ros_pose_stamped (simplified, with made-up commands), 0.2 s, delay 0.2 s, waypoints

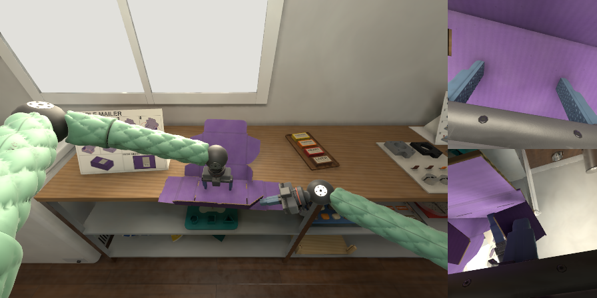R 539 -158 866, 8 90 -43, -100 9 0, 0. L 639 24 836, 13 -1 -99, -7 -100 0, 100. Base. Head 0 40. Camera 141 -4 1480, 76 0 -65, 0 -100 0
right_pose: {position: {x: 0.5392, y: -0.1581, z: 0.8659}, orientation: {x: -0.570, y: 0.624, z: 0.361, w: 0.395}}
right_gripper: {position: 0.0000}
left_pose: {position: {x: 0.6388, y: 0.0239, z: 0.8357}, orientation: {x: 0.997, y: -0.036, z: 0.063, w: 0.002}}
left_gripper: {position: 0.0996}
base: {forward: 0.0000, left: 0.0000, turn_left: 0.000}
head: {pan: -0.001, tilt: 0.699}

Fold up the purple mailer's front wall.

right_pose: {position: {x: 0.5741, y: -0.1096, z: 0.8613}, orientation: {x: -0.586, y: 0.609, z: 0.372, w: 0.385}}
left_pose: {position: {x: 0.6397, y: 0.0265, z: 0.8195}, orientation: {x: 0.997, y: -0.038, z: 0.068, w: 0.002}}
left_gripper: {position: 0.1000}
base: {forward: 0.0000, left: -0.0001, turn_left: 0.000}
head: {pan: 0.002, tilt: 0.699}
